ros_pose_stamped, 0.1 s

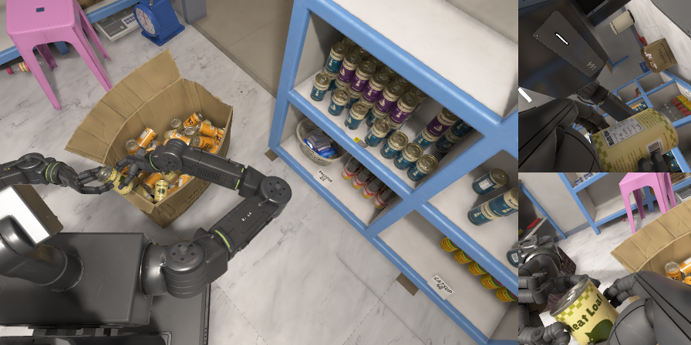R 350 30 505, -63 65 -43, 78 52 -34, 47, tips 13 11 105, 20 70 105, 5 70 105, -8 33 51, -18 33 46. L 348 53 531, 39 -91 -10, 88 40 -26, 53, tips 13 -6 104, 20 -72 105, 5 -71 105, -8 -35 47, -18 -35 43. Base. Camera -52 -316 1364, 45 -7 -89, -1 -100 7
right_pose: {position: {x: 0.3500, y: 0.0296, z: 0.5054}, orientation: {x: -0.475, y: -0.699, z: -0.111, w: 0.523}}
right_gripper: {position: 0.0469}
right_thumb: {thumb_x: 0.0130, thumb_y: 0.0106, thumb_z: 0.1048}
right_index: {index_x: 0.0203, index_y: 0.0703, index_z: 0.1053}
right_middle: {middle_x: 0.0053, middle_y: 0.0699, middle_z: 0.1053}
right_ring: {ring_x: -0.0082, ring_y: 0.0334, ring_z: 0.0513}
right_little: {little_x: -0.0178, little_y: 0.0333, little_z: 0.0462}
left_pose: {position: {x: 0.3480, y: 0.0530, z: 0.5308}, orientation: {x: 0.324, y: 0.667, z: -0.439, w: 0.507}}
left_gripper: {position: 0.0526}
left_thumb: {thumb_x: 0.0133, thumb_y: -0.0062, thumb_z: 0.1044}
left_index: {index_x: 0.0200, index_y: -0.0717, index_z: 0.1055}
left_middle: {middle_x: 0.0050, middle_y: -0.0709, middle_z: 0.1053}
left_ring: {ring_x: -0.0080, ring_y: -0.0352, ring_z: 0.0470}
left_little: {little_x: -0.0182, little_y: -0.0346, little_z: 0.0428}
base: {forward: 0.0000, left: 0.0000, turn_left: 0.000}

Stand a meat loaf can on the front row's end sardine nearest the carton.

right_pose: {position: {x: 0.3503, y: 0.0292, z: 0.5060}, orientation: {x: -0.475, y: -0.699, z: -0.111, w: 0.523}}
right_gripper: {position: 0.0319}
right_thumb: {thumb_x: 0.0159, thumb_y: 0.0452, thumb_z: 0.0946}
right_index: {index_x: 0.0190, index_y: 0.0527, index_z: 0.1026}
right_middle: {middle_x: 0.0048, middle_y: 0.0502, middle_z: 0.1003}
right_ring: {ring_x: -0.0082, ring_y: 0.0334, ring_z: 0.0506}
right_little: {little_x: -0.0175, little_y: 0.0332, little_z: 0.0455}
left_pose: {position: {x: 0.3480, y: 0.0531, z: 0.5308}, orientation: {x: 0.324, y: 0.667, z: -0.439, w: 0.507}}
left_gripper: {position: 0.0637}
left_thumb: {thumb_x: 0.0133, thumb_y: 0.0009, thumb_z: 0.1044}
left_index: {index_x: 0.0200, index_y: -0.0797, index_z: 0.1055}
left_middle: {middle_x: 0.0049, middle_y: -0.0789, middle_z: 0.1053}
left_ring: {ring_x: -0.0080, ring_y: -0.0342, ring_z: 0.0500}
left_little: {little_x: -0.0181, little_y: -0.0346, little_z: 0.0448}
